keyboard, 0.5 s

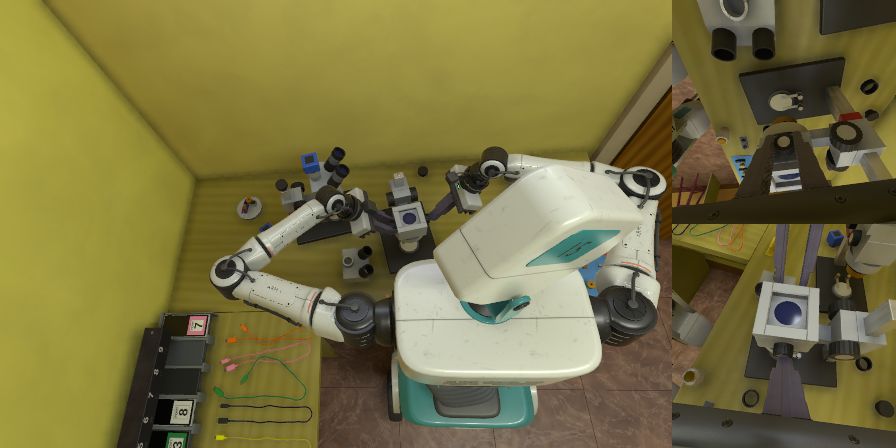R 125 1056 548, -51 86 -8, -14 0 99, 0. L -5 1052 523, 55 83 9, -16 0 99, 28. Base. Camera 1240, -14 88 45, 99 16 0

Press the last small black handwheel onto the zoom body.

R> d16 f3 w6 e1 l3 L> a16 f1 s2 q1 j2 x28
